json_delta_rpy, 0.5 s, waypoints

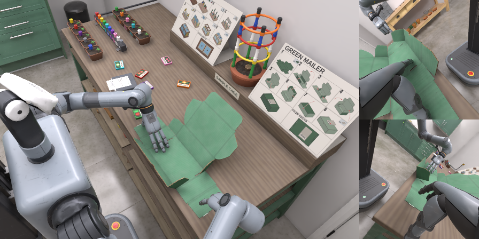R 466 -268 849, 0 4 -100, -4 100 4, 71, tips 17 -13 122, 29 106 123, 6 44 75, -13 40 67. L 443 204 800, 1 14 -99, -1 99 14, 96, tips 16 23 118, 34 -144 95, 6 -160 91, -22 -146 95. Base. Camera 144 -531 1819, 35 56 -75, 86 -51 2

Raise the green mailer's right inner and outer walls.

{"right": {"position": {"x": 7.6, "y": 12.4, "z": -7.8}, "rotation": {"roll": 2.0, "pitch": 0.5, "yaw": 0.1}, "grip": 0.43, "thumb": {"thumb_x": 0.2, "thumb_y": 19.5, "thumb_z": -3.1}, "index": {"index_x": -1.3, "index_y": -23.6, "index_z": -8.2}, "middle": {"middle_x": 0.0, "middle_y": -0.6, "middle_z": 0.0}, "ring": {"ring_x": -0.4, "ring_y": 0.4, "ring_z": 0.6}}, "left": {"position": {"x": -0.9, "y": 1.6, "z": -9.7}, "rotation": {"roll": 0.7, "pitch": 0.7, "yaw": 0.0}, "thumb": {"thumb_x": 1.4, "thumb_y": -8.4, "thumb_z": 3.3}, "index": {"index_x": -0.1, "index_y": 2.8, "index_z": 3.5}, "middle": {"middle_x": 0.0, "middle_y": 0.8, "middle_z": 1.7}, "ring": {"ring_x": 0.3, "ring_y": 1.7, "ring_z": 2.3}}}
